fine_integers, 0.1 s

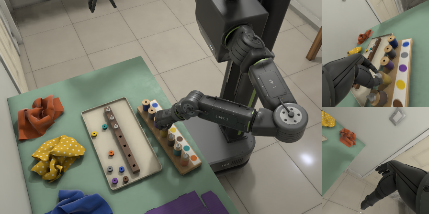R 494 -281 248, 0 0 -100, 100 0 0, 81, tips 13 -10 103, 18 89 104, 3 90 105, -11 90 102, -24 88 86. L 389 280 86, 0 0 -100, -88 47 0, 7, tips 13 -26 105, 13 -53 105, 6 -38 53, -8 -35 47, -18 -35 43. Base. Camera 594 910 1065, -18 -58 -79, -96 29 0
49367,-28125,24770,-22203,-22204,20,8060,1253,-1035,10329,1775,8899,10427,330,8962,10528,-1055,8990,10218,-2367,8784,8576,38924,27979,8635,16232,-26886,8,716,1263,-2556,10507,1305,-5257,10526,585,-3808,5309,-797,-3485,4741,-1819,-3458,4326,0,0,0

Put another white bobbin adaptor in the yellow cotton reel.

49360,-28124,24778,-22209,-22210,15,8060,1252,-1034,10329,1776,8898,10428,330,8961,10529,-1056,8989,10218,-2368,8783,8577,38888,27928,8875,16693,-26590,3,1511,1263,-1756,10407,1205,-6057,10526,585,-3808,5509,-797,-3485,4941,-1819,-3458,4426,-4,8,0
